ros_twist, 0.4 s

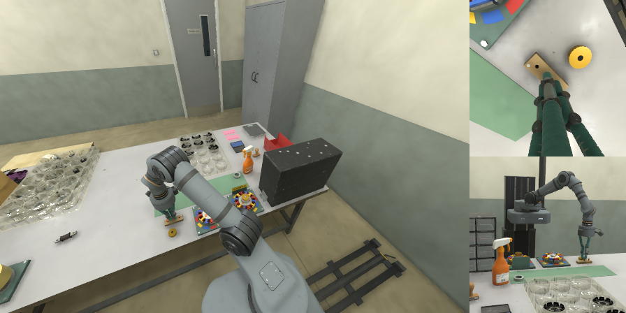R 547 287 39, 0 0 -100, -100 0 0, 11. Base. Camera 19 138 821, 71 -28 -64, -37 -93 0

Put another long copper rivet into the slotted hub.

twist: {linear: {x: -0.007, y: -0.080, z: 0.104}, angular: {x: 0.00, y: 0.00, z: 0.00}}
gripper: {position: 0.000}
cmd_vel: {linear: {x: 0.000, y: 0.000}, angular: {z: 0.000}}
